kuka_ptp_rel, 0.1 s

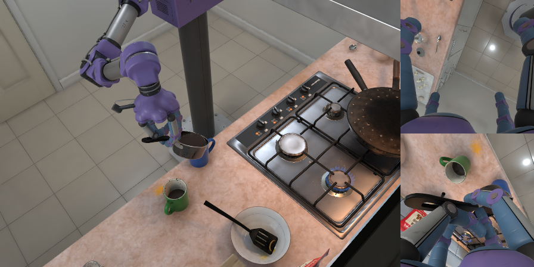R joints 34 64 94 119 -146 -34, 555 -619 250, 24 -9 -97, -7 99 -11, 0, tips 0 28 129, 10 -6 173, 0 38 187, -11 -5 174. L joints 44 105 132 -97 120 -114, 345 358 420, 28 -10 -95, -44 -90 -3, 195, tips 0 110 179, 110 0 179, 0 -110 179, -110 0 179. Camera 1105 -930 1061, -48 39 -79, 70 71 -8

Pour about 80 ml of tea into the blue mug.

R: PTP_REL {A1 -0.03, A2 0.05, A3 -0.01, A4 -0.03, A5 0.11, A6 -0.08}
L: PTP_REL {A1 -0.04, A2 0.17, A3 0.02, A4 0.20, A5 -0.20, A6 0.06}
